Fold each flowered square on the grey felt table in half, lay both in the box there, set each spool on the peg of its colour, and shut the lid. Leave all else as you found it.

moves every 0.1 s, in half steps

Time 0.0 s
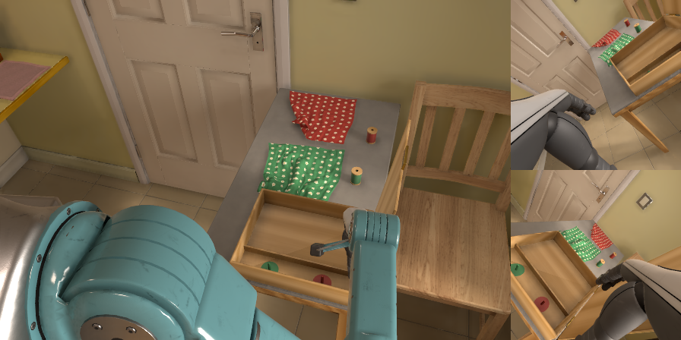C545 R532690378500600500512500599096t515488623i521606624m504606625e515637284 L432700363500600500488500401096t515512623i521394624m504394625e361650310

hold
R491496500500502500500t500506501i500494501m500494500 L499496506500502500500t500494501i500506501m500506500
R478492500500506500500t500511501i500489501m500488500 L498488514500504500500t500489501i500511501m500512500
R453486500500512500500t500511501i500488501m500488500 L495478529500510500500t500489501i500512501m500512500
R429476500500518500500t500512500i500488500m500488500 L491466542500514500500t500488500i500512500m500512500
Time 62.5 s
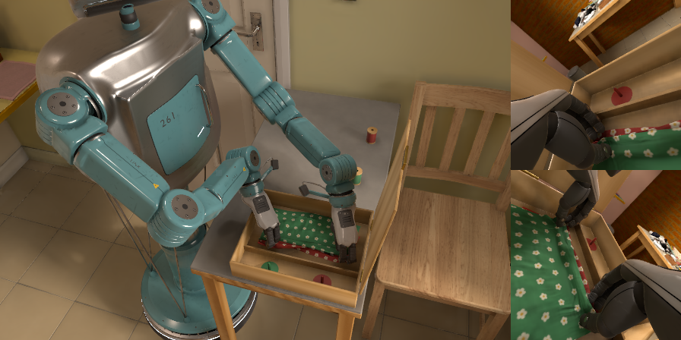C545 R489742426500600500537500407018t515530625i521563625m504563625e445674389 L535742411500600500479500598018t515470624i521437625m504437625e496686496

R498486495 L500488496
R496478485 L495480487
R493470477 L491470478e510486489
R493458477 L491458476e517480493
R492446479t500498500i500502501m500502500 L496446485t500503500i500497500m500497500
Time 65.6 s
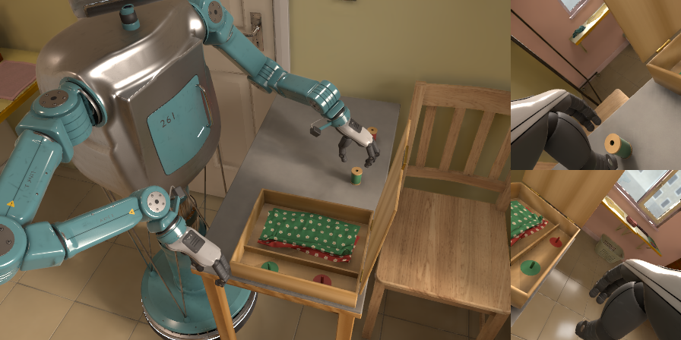C545 R457714383500600500586500450040t515519625i521574625m504575626e384640349 L553729479500600500405500532050t515485624i521421625m504421625e491696546

L509550495
L505550498
L503542499
L500530500
L500520500
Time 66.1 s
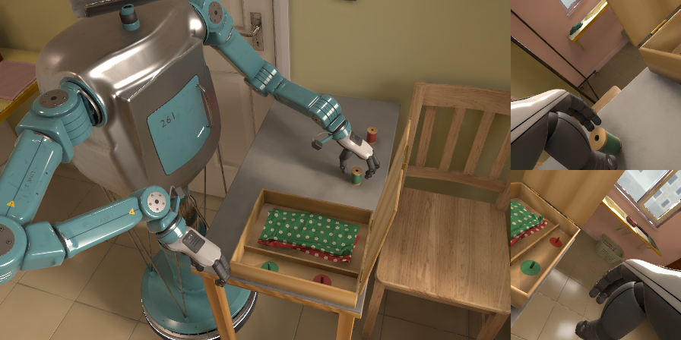C545 R457714383500600500586500450040t515519625i521574625m504575626e384640349 L554740478500600500405500532050t515485624i521421625m504421625e488698545

hold
hold
L500500500
Lt500494500i500505500m500505500
hold
Li500505500m500505500
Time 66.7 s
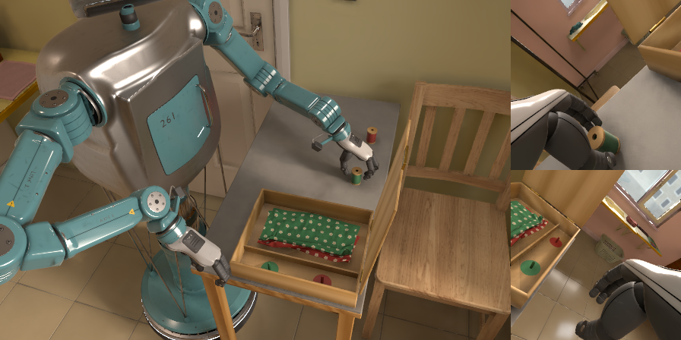C545 R457714382500600500586500450040t515519625i521574625m504575626e384640349 L554741478501600500405500532041t515481624i521425625m504425625e488698545

Lt500496500i500505500m500505500
Lt500496500i500505500m500505500
Lt500496500i500505500m500505500
Lt500496500i500505500m500505500
Lt500496500i500505500m500505500
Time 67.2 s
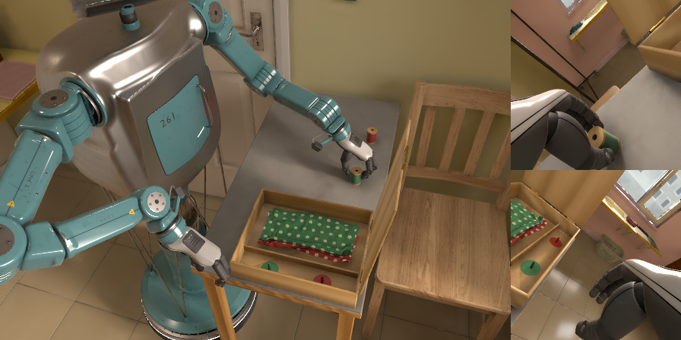C545 R457714382500600500586500450040t515519625i521574625m504575626e384640349 L554741478501600500405500532029t515476624i521432625m504432625e488698545

Lt500496500i500505500m500505500
Lt500501500i500499500m500505500
Lt500496499i500502499m500500499
Lt501492498i500504499m500500499
Lt501490498
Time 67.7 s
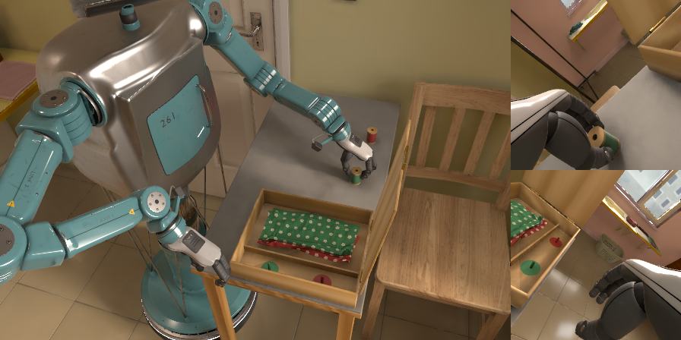C545 R457714382500600500586500450040t515519625i521574625m504575626e384640349 L554740478501600500405500532026t515474624i522434625m504434625e488698545

Lt500493498m500502499
Li499505499
Lt500494499
hold
hold
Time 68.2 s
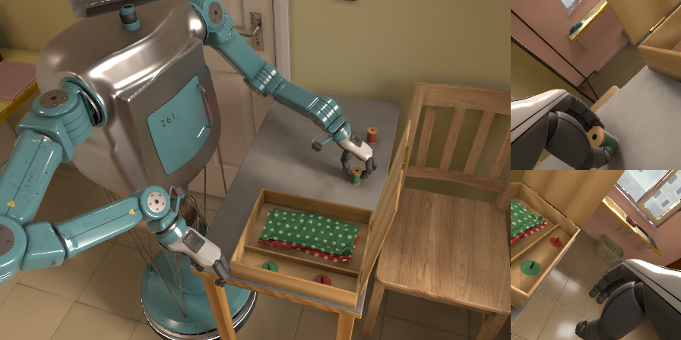C545 R457714383500600500586500450040t515519625i521574625m504575626e384640349 L554740478501600500405500532025t515474624i521434625m504434625e488698545

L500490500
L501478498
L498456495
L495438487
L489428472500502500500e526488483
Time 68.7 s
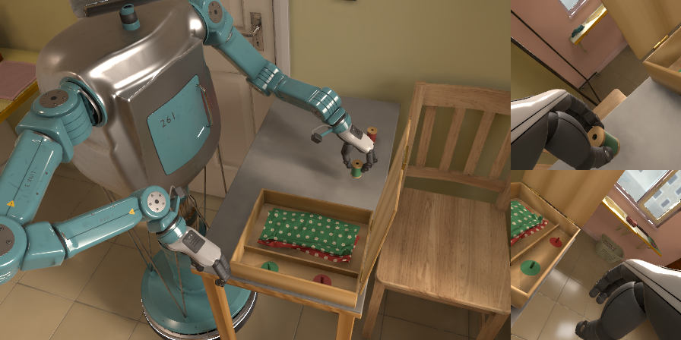C545 R457714383500600500586500450040t515519625i521574625m504575626e384640349 L553730476501600500405501532025t515474624i521434625m504434625e490697544

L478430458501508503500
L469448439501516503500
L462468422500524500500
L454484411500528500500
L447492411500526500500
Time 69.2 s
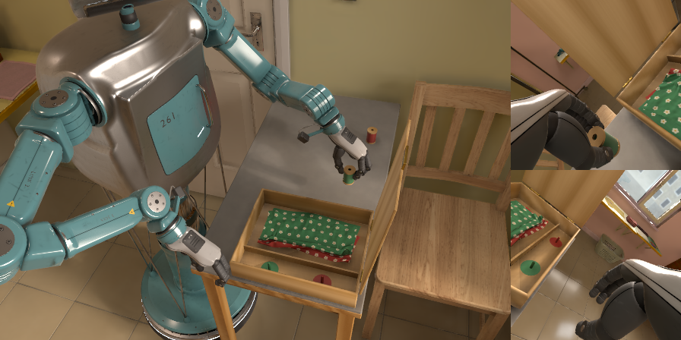C545 R457714382500600500586500450040t515519625i521574625m504575626e384640349 L543720458500600500413500549025t515474624i521434625m504434625e495696534

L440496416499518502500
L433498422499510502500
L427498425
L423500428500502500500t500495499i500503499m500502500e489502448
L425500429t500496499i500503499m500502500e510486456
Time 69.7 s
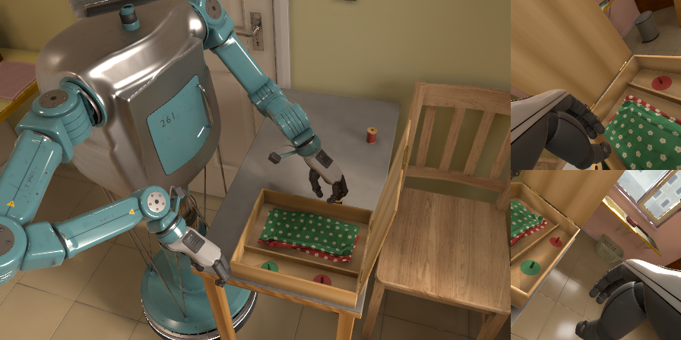C545 R457714382500600500586500450040t515519625i521574625m504575626e384640349 L525720437500600501416499555014t515467623i521439624m504436624e491698519

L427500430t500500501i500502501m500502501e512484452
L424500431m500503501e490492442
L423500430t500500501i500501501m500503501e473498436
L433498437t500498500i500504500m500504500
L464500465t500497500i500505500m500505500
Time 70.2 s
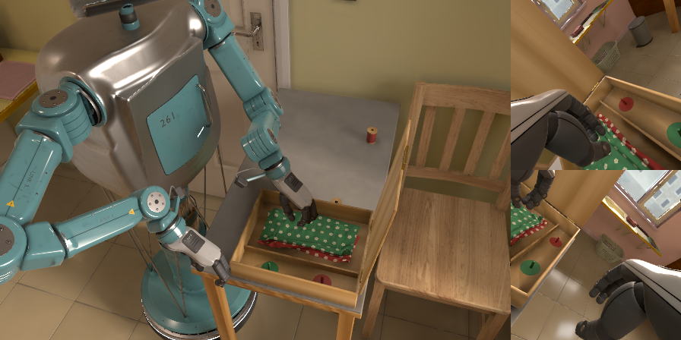C545 R457714382500600500586500450040t515519625i521574625m504575626e384640349 L506719420500600501416499555009t515466624i521442625m504441625e488695504

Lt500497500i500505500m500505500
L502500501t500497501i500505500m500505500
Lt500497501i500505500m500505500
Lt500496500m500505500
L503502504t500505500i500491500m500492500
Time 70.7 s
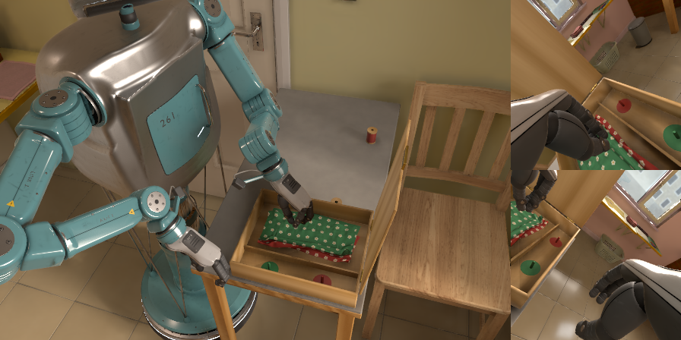C545 R457714382500600500586500450040t515519625i521574625m504575626e384640349 L506719420499600500416499555000t516462625i521449626m504448625e488695502

L510502511500498500500t500512500i500485500m500486500
L518504522497494501500t500517500i500479500m500485500
L528506533497490501500t500519500i500480500m500481500
L538508542496490503500i500486500m500485500
L542508547495488502500
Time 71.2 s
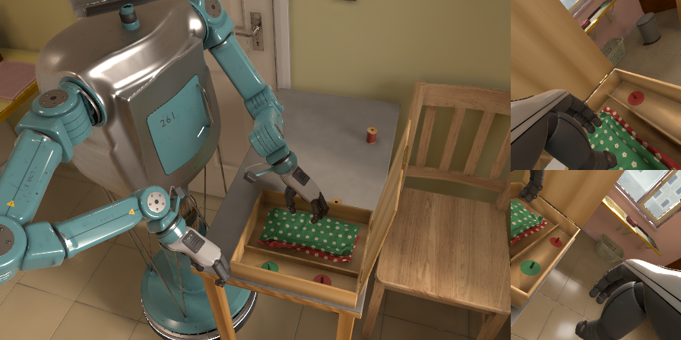C545 R457714382500600500586500450040t515519625i521574625m504575626e384640349 L513721427498600498413499549046t515484625i521422626m504423625e489697509

L543508549495488502500
L543508549495488502500
L544508547495488502500
L542510547497488501500e510500545
L542510547497488501500e511498543
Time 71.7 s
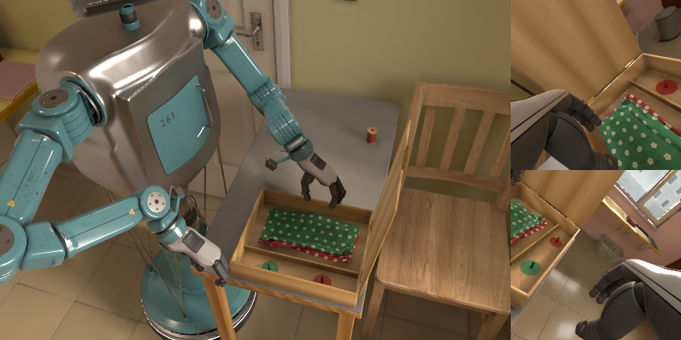C545 R457714382500600500586500450040t515519625i521574625m504575626e384640349 L524723440497600493408500539050t515485625i521421626m504421625e491698521

L543508549495488502500e508498544
L541508548495488502500
L540508546496488500500
L533508538497490501500
L523504526497492501500
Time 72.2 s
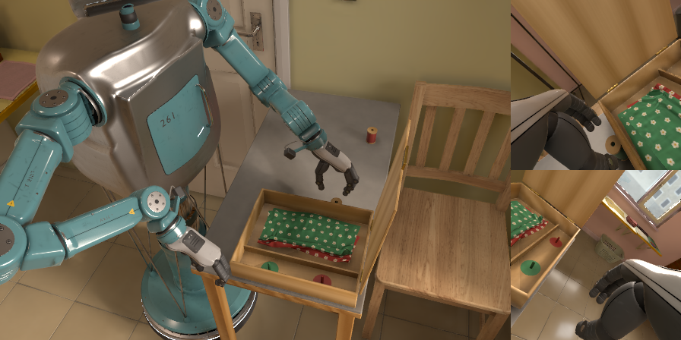C545 R457714383500600500586500450040t515519625i521574625m504575626e384640349 L534725451497599489404500529050t515485625i521421626m504421625e492698531

L515502516
hold
hold
hold
L501514498
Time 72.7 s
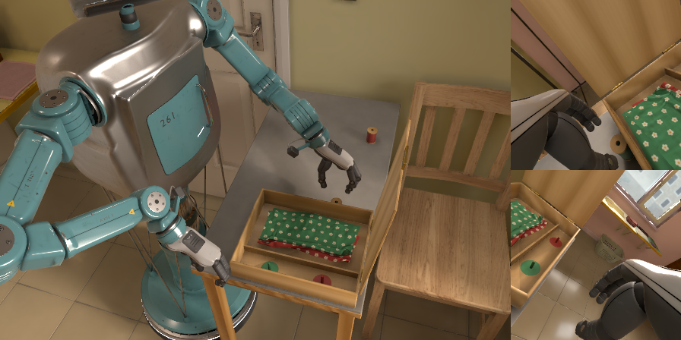C545 R457714382500600500586500450040t515519625i521574625m504575626e384640349 L536725452497599488404500528050t515485625i521421626m504421625e492698533

L504528497
L503544493
L504552491502500501500
L501552489
L500544491
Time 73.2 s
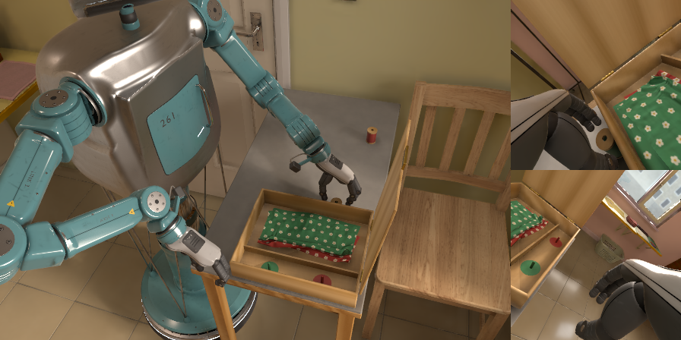C545 R457714382500600500586500450040t515519625i521574625m504575626e384640349 L536737450496599489404499528050t515485625i521421626m504421625e490699531

L498530495
L497518496
hold
hold
L500500500
Lt500494500i500505500m500505500
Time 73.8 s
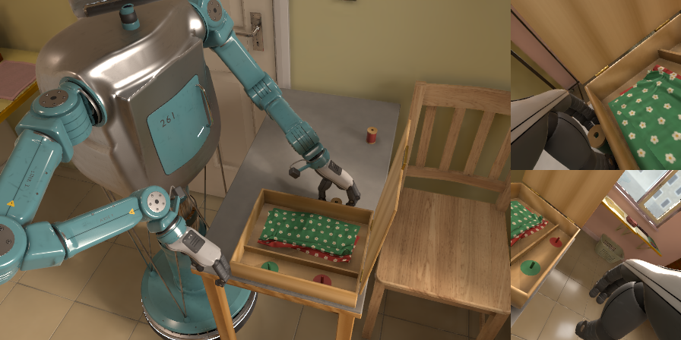C545 R457714383500600500586500450040t515519625i521574625m504575626e384640349 L536741450496599489404500528049t515485625i521421626m504421625e488700531

hold
Lt500494500i500506500m500505500
Lt500495500i500506500m500505500
Lt500495500i500506500m500505500
Lt499496500i500506500m500505500
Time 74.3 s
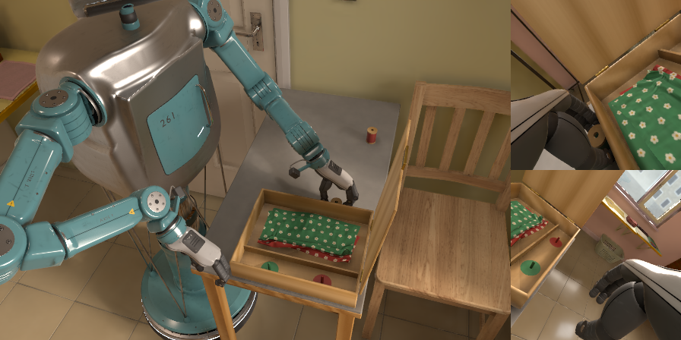C545 R457714383500600500586500450040t515519625i521574625m504575626e384640349 L536741450496599489404500528032t516477625i521431626m504429625e488700531

Lt499495500i500506500m500505500
Lt500495500i500507500m500505500
Lt500500499i500502500m500505500
Li500501499m500505500
Lt500496499i500505499m500500499
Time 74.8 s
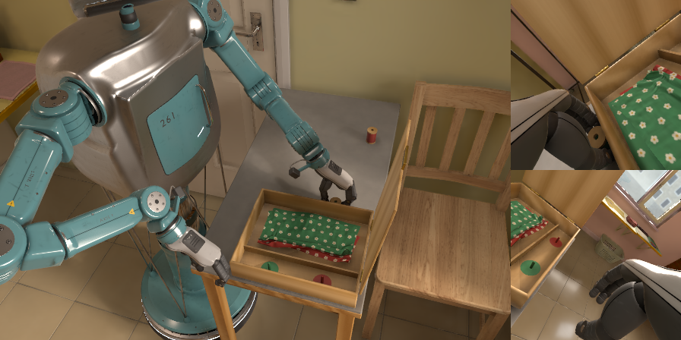C545 R457714382500600500586500450040t515519625i521574625m504575626e384640349 L536741450496599489404500528027t515477624i521434626m504436626e488700531

Lt501490499i500507499
Lt501488498i500508498m500500499
Lm500502500
hold
hold
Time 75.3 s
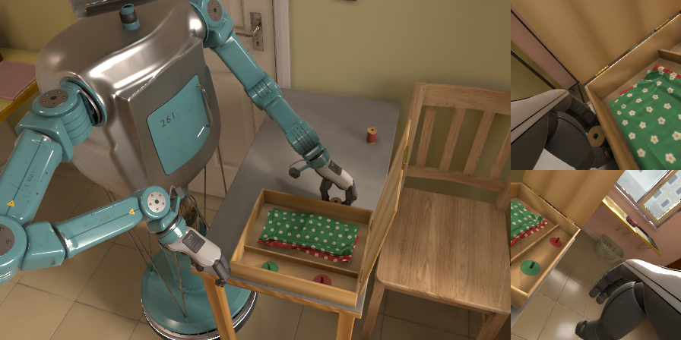C545 R457714382500600500586500450040t515519625i521574625m504575626e384640349 L536741450496599489404500528025t515474624i522435626m504435625e488700531

L502494501m500502499
L501486503
L502470505
L502454505e516490508
L502436505i499509498
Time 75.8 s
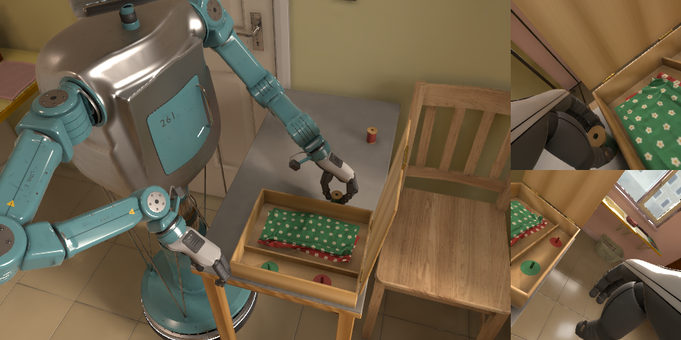C545 R457714383500600500586500450040t515519625i521574625m504575626e384640349 L536733451497599489404500528024t515474624i522435626m504435625e490699532

L499426502t502490498
L486432487500504500500t502489498
L469448472500506500500
L452470453500510500500m500503499
L435488436499512502500
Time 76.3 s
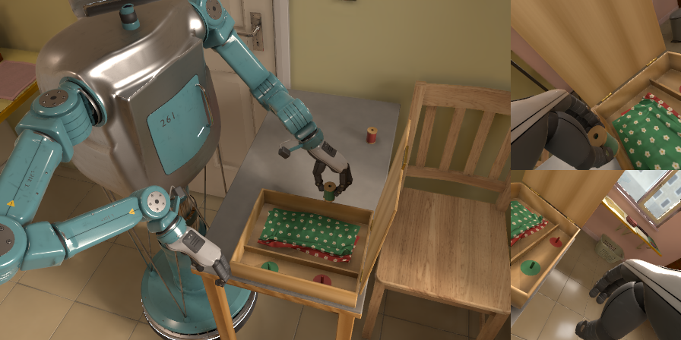C545 R457714383500600500586500450040t515519625i521574625m504575626e384640349 L529720444496599489406500534024t515474625i521435626m504435625e493697526

L429496426500514500500e486504445
L425500425500516500500t501488497e485502444
L425502425500516500500i499510497e480502444
L425500425497516501500t501487497e476500442
L425500425497514501500e475498441
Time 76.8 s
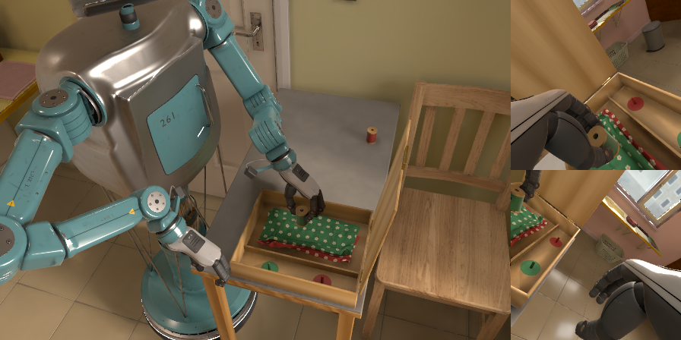C545 R457714382500600500586500450040t515519625i521574625m504575626e384640349 L509720424494599489411500546024t515474625i521435626m504435625e488698511

L424500426500514500500
L430504429500514500500
L436510434498512499500e496482452
L446520446497508501500e515476463
L457526460e518476471
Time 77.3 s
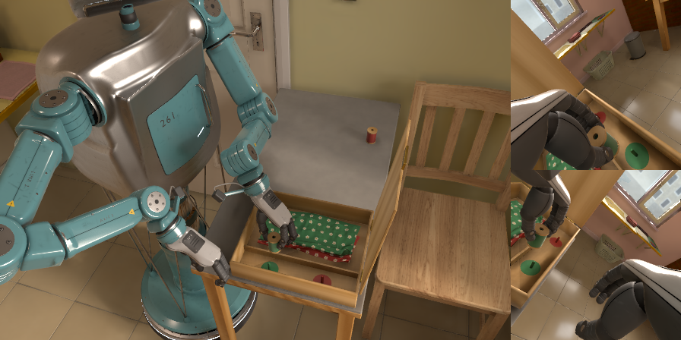C545 R457714382500600500586500450040t515519625i521574625m504575626e384640349 L492723407493599489416500555024t515474625i521435626m504435625e485695497

L471522473499502502500e510482478
L484516483e504488486
L493508492e503496495
L498504499500500500500
hold
hold
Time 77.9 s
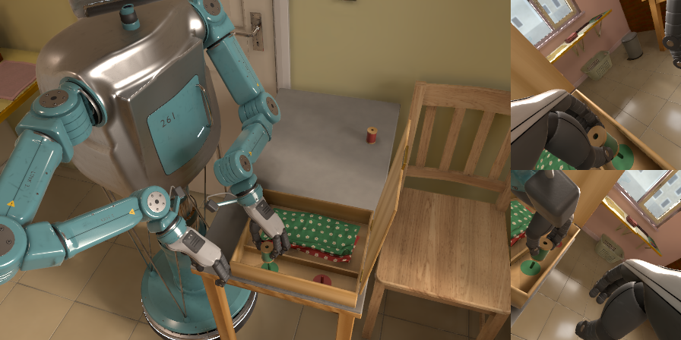C545 R457714382500600500586500450040t515519625i521574625m504575626e384640349 L488726404493599489417500555024t515474625i521435626m504435625e486692494

L501506503
L501512503e509496504
L501520503e514494504
L501524503e511494505
L501522503e509496504
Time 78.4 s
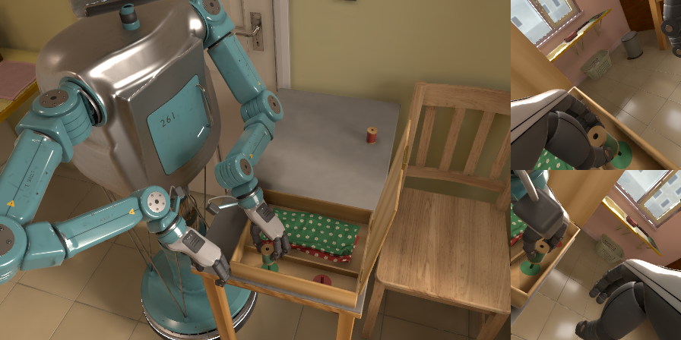C545 R457714382500600500586500450040t515519625i521574625m504575626e384640349 L489730404493599489417500555024t515474625i521435626m504435625e488691495

L502518501e510496502
L500522500e509496500
L500524500e507496499
L500528500e510492498
L500530500e512490497
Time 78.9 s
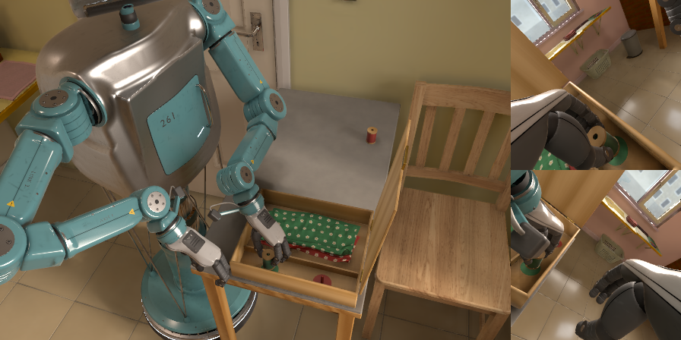C545 R457714382500600500586500450040t515519625i521574625m504575626e384640349 L489736404493599489417500555024t515474625i521435626m504435625e490690495

L500524500e505494498
L500514500
hold
hold
hold
Lt500494499i500505499m500501500
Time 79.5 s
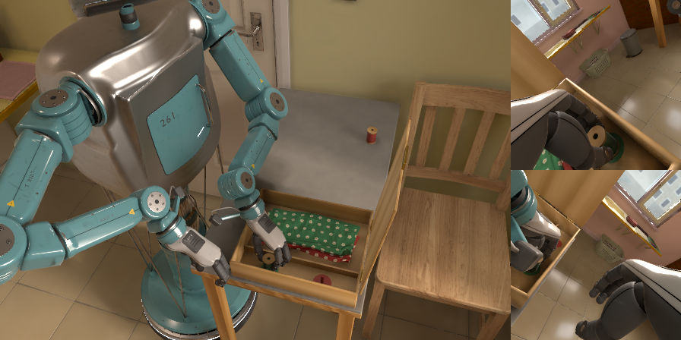C545 R457714382500600500586500450040t515519625i521574625m504575626e384640349 L489739404493599489417500555024t515474625i521435626m504435625e491689495

Lt500499500i500501500m500501500
Lt500501500i500499500m500499500
Lt500502500i500498500m500498500
Lt500502500i500498500m500497500
Lt500503500i500497500m500497500
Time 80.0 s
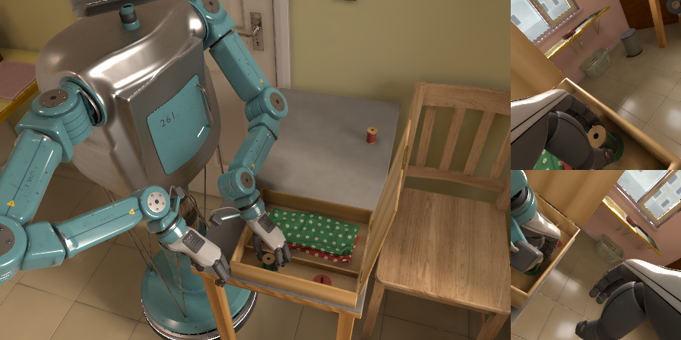C545 R457714383500600500586500450040t515519625i521574625m504575626e384640349 L489739404493599489417500555030t515477625i521432626m504432625e491689495

Lt500507500i500491499m500492500
Lt500505500i500492499
Li500495499
Lt501500500i500499500
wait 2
L500494500
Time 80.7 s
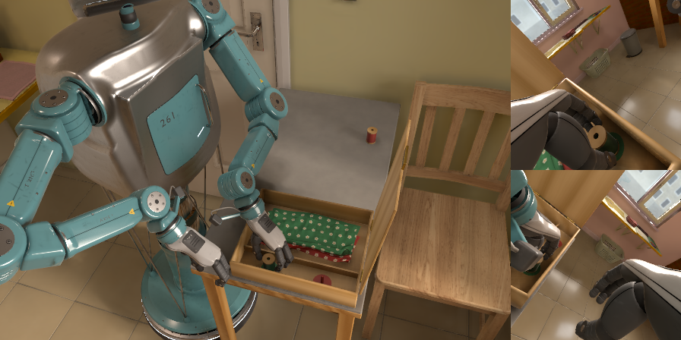C545 R457714382500600500586500450040t515519625i521574625m504575626e384640349 L489739404493599489417500555042t515482625i521425626m504425625e491689495

L500482500
L503464504t500504500i500496500m500496500
L506446510
L518444526501498498500
L536458550503496499500e539490539
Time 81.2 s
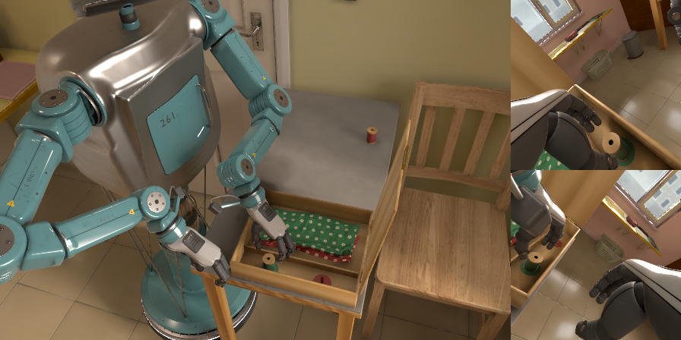C545 R457714382500600500586500450040t515519625i521574625m504575626e384640349 L490729407494599489416501555049t515485625i521421626m504421625e494688496

L549472570503496499500e547492560
L558482583503494499500e544496576
L561488591503494499500e539496585
L563490592504494500500e536490588
L564490593504494500500e530484590
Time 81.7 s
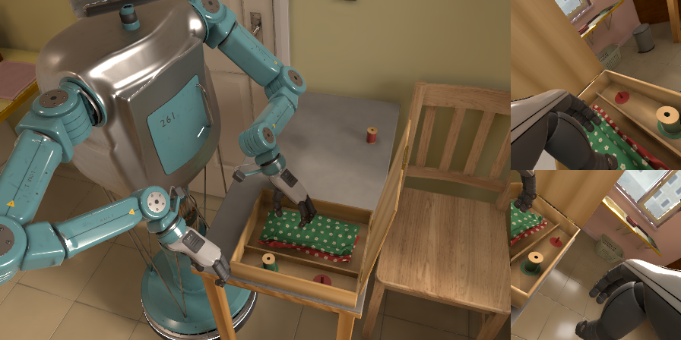C545 R457714383500600500586500450040t515519625i521574625m504575626e384640349 L506724429495599491414500551049t515485625i521421626m504421625e506686516

L564492590503494499500e526482590
L564496590503494499500e521478592
L563500592503494499500e516474592
L563502592503494499500
L563504592503494499500
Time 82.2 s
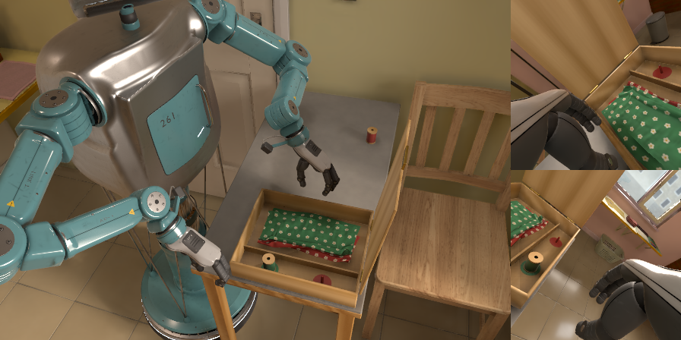C545 R457715383500600500586500450040t515519625i521574625m504575626e384640349 L523723453496600493411500546049t515485625i521421626m504421625e511680541

L563502592504494500500
L563502592505494498500
L565504591504494497500e494452579
L565504591503494499500
L564504593503494499500
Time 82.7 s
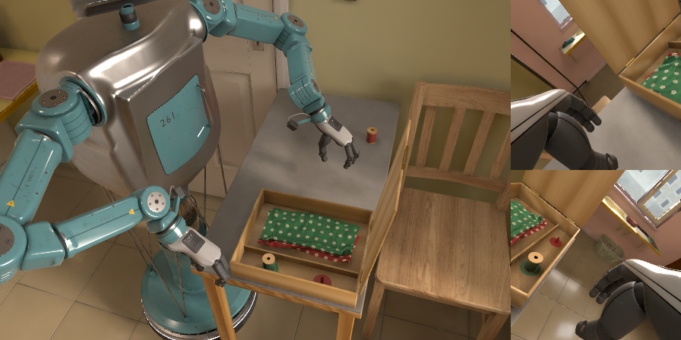C545 R457714382500600500586500450040t515519625i521574625m504575626e384639349 L540724478498600496409500541049t515485625i521421626m504421625e509668563

L563504592503494499500
L563502592503494499500
L563502592503494499500
L563504592503494499500
L563504592504494497500
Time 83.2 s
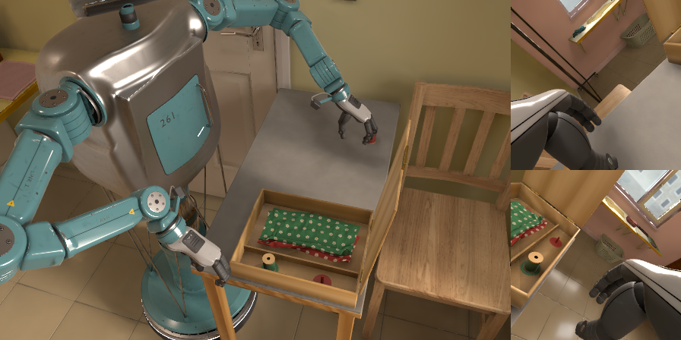C545 R457714383500600500586500450040t515519625i521574625m504575626e384640349 L556725502498600498407499536049t515485625i521421626m504421625e505657577

L564502590504494497500
L561502586503494499500
L550502572
L536502550501496498500
L520502527
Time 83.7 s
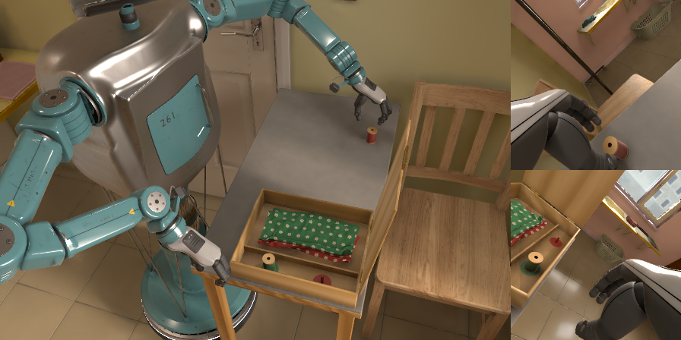C545 R457714383500600500586500450040t515519625i521574625m504575626e384640349 L571725522500600500405500532049t515485625i521421626m504421625e502651582

L507500512
hold
L500500500
hold
L501508498
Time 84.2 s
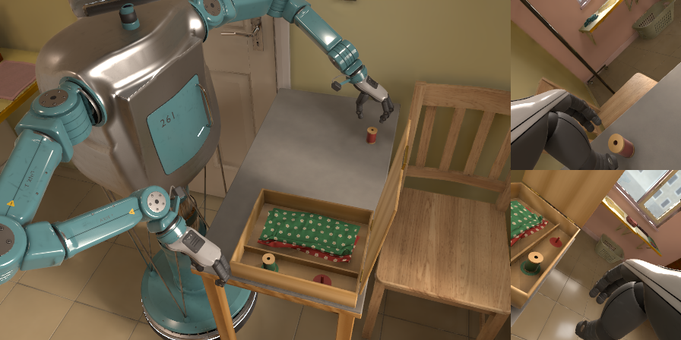C545 R457714382500600500586500450040t515519625i521574625m504575626e384640349 L572725524500600500405500532049t515485625i521421626m504421625e502651582

L504518497
L507534494
L510548494e511524481
L507552494
L504546497
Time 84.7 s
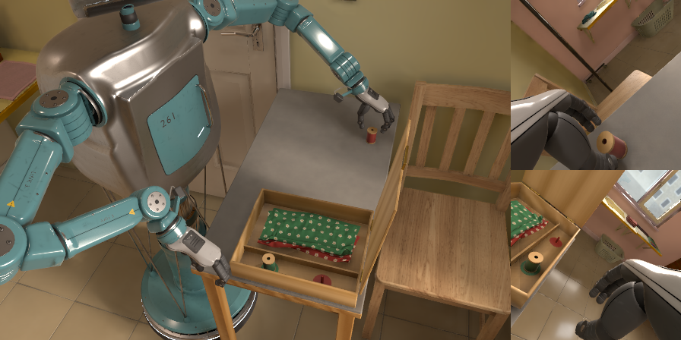C545 R457714382500600500586500450040t515519625i521574625m504575626e384640349 L573736523500600500405500532049t515485625i521421626m504421625e504656578

L501536498
L500526500
L500516500
hold
L500502500
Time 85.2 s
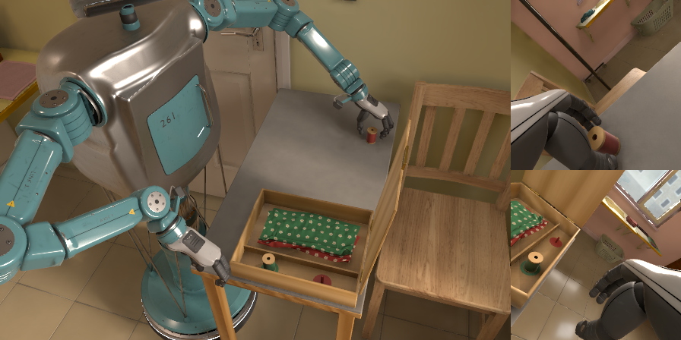C545 R457714382500600500586500450040t515519625i521574625m504575626e384640349 L573741523500600500405500532049t515485625i521421626m504421625e504659576

Lt500495500i500503500m500503500
Lt500493500i500505500m500505500
Li500505500
Lt500495500i500506500m500505500
Lt500495500i500506500m500505500
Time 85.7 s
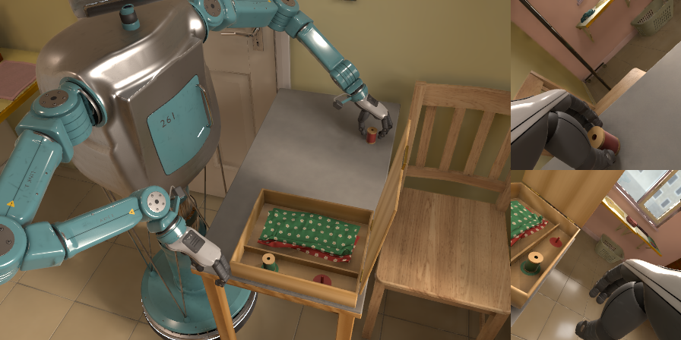C545 R457714382500600500586500450040t515519625i521574625m504575626e384640349 L573741523500600500405500532036t515478625i521428626m504427625e504659576

Lt500495500i500506500m500505500
Lt500495500i500506500m500505500
Lt500495500i500506500m500505500
Lt500499500i500504500m500505500
Lt500498499i500502499m501500500
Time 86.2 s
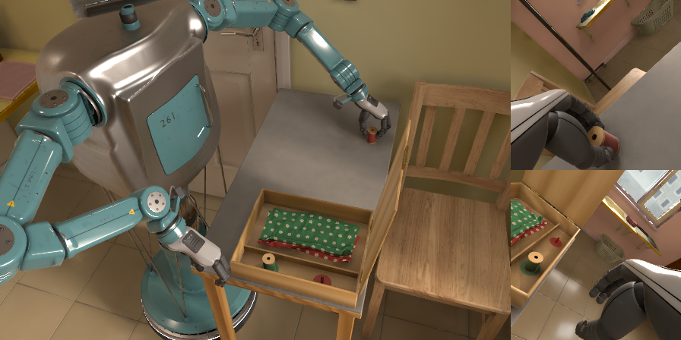C545 R457714382500600500586500450040t515519625i521574625m504575626e384640349 L573741523500600500405500532026t515475625i521434626m504434626e504659576

Lt500493498i500504498m500500499
Lt501488497i500506498m500501499
Lt501487497i499508498m500503499
Lm500504499
hold
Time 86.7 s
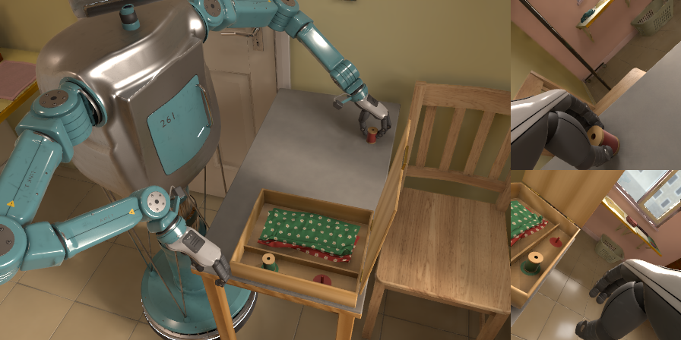C545 R457714383500600500586500450040t515519625i521574625m504575626e384640349 L573741523500600500405500532024t515473624i521434625m504433625e504659576

hold
L500490500
L498476499
L498454495
L493436486
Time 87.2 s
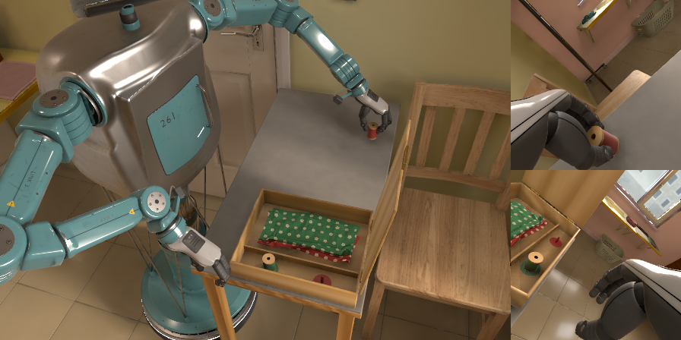C545 R457714383500600500586500450040t515519625i521574625m504575626e384640349 L573734522500600500405500532024t515473624i521434625m504433625e504657578

L488428470500502500500
L479432455
L469452434502506501500
L463472416500510500500
L457488404499512502500
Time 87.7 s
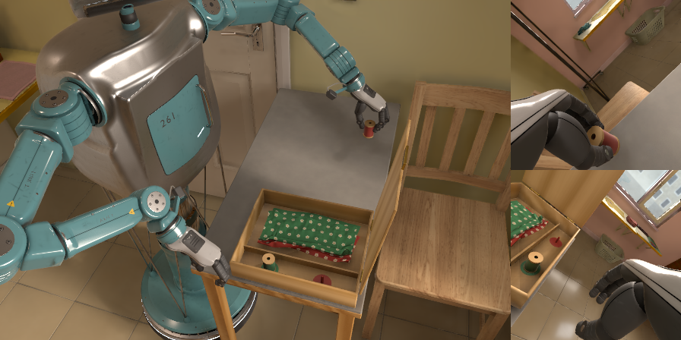C545 R457714382500600500586500450040t515519625i521574625m504575626e384640349 L566721505500600500407500537024t515473624i521434625m504433625e506655577

L456494402500512500500e523530456
L454498401500512500500e525532448
L452500400500512500500e523536442
L453500398499512502500e524538436
L455498399500512500500
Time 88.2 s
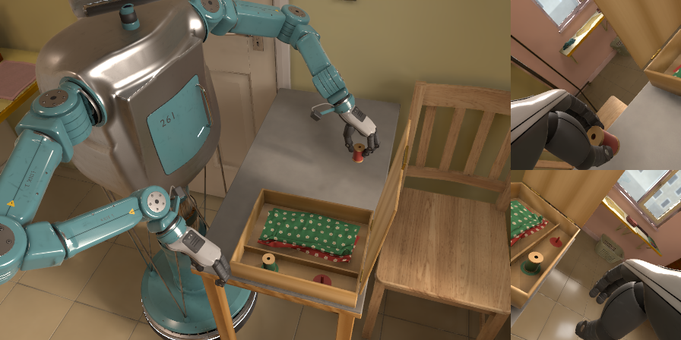C545 R457715383500600500586500450040t515519625i521574625m504575626e384640349 L553720479500600500411500546024t515473624i521434625m504433625e512664563

L455498399500512500500
L452498400500512500500
L454498401500510500500
L457498400500508500500
L460500399500506500500e506518408
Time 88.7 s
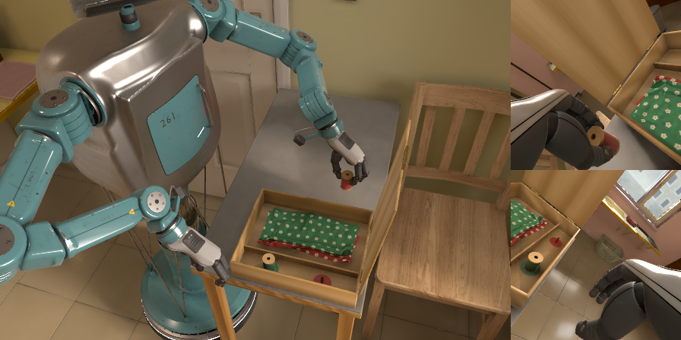C545 R457714383500600500586500450040t515519625i521574625m504575626e384640349 L541720452500600501416500554024t515473624i521434625m504433625e515673541

L461500400500504500500e503512406
L464498399e495510403
L466500400e489510402
L466500400e485506402
L466500400e478500401
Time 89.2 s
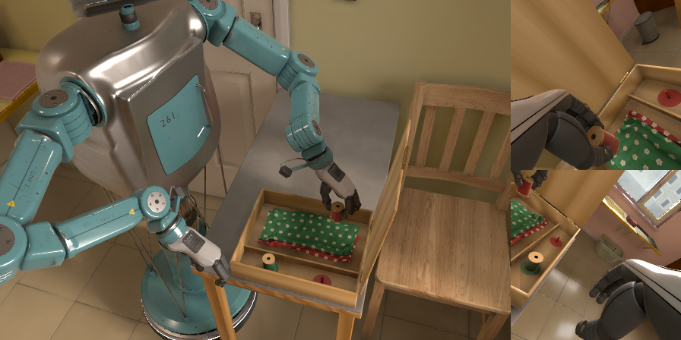C545 R457715383500600500586500450040t515519625i521574625m504575626e384640349 L532720425500600501417499555024t515473624i521434625m504433625e514675515

L466500400e471494402
L465500401e466490404
L467504407e462488409
L469510412e460484417
L474518428e465478428
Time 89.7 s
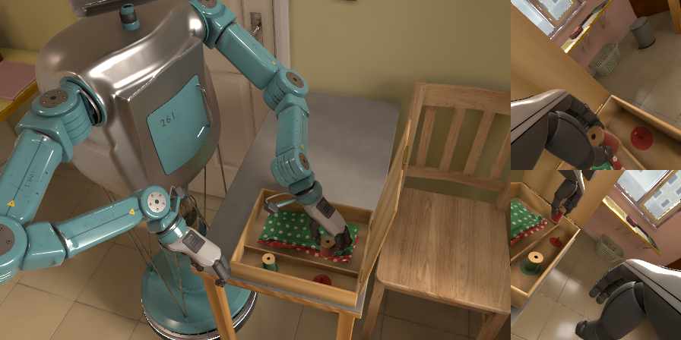C545 R457715382500600500586500450040t515519625i521574625m504575626e384640349 L523722400500600501417499555024t515473624i521434625m504433625e504672490

L480526444e474474443
L489524464e480478462
L492516479e487488476
L496508489e494494490
hold
